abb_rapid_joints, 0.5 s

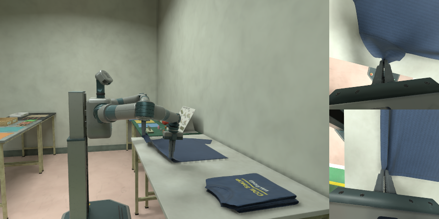R joints 110 61 -119 113 -82 79 -41, 513 -376 46, -9 0 -100, 100 0 -9, 4. L joints 100 33 -95 136 96 -84 125, 406 112 101, 0 0 -100, 40 -92 0, 4. Torso joints 611. Base. Camera 96 -1785 520, 25 96 -11, 97 -25 1
T_ROB_R: MoveAbsJ [109.5,61.2,-119.2,113.4,-82.4,78.6,-41.5], vmax, fine, tool0;
T_ROB_R: g_MoveTo 4.1;
T_ROB_L: MoveAbsJ [100.5,33.2,-95.2,136.0,96.4,-84.2,125.5], vmax, fine, tool0;
T_ROB_L: g_MoveTo 4.4;
Set_torso [610.9];
Set_base [0.0,0.0,0.0];

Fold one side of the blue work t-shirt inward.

T_ROB_R: MoveAbsJ [109.5,55.7,-119.5,103.5,-73.7,84.1,-47.6], vmax, fine, tool0;
T_ROB_R: g_MoveTo 0.0;
T_ROB_L: MoveAbsJ [103.6,33.4,-91.3,123.0,102.9,-89.1,100.8], vmax, fine, tool0;
T_ROB_L: g_MoveTo 5.7;
Set_torso [613.2];
